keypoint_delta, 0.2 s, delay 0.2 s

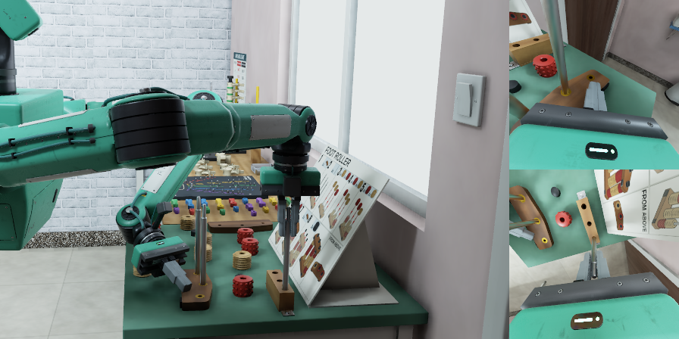R 75 360 1167, 0 100 0, 100 0 7, 11. L -127 492 1197, 61 39 -69, -75 1 -66, 0. Camera 523, 1 20 98, 100 -3 0

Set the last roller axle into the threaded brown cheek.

R481464500511499497487499506 L501504500498505501498505501
